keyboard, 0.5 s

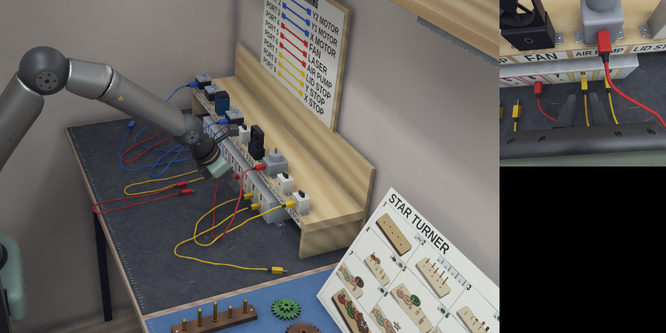R 2 950 1400, 52 82 23, 41 0 -91, 22. Camera 1025, 2 54 84, 100 -4 0

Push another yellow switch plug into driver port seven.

> a52 f19 w92
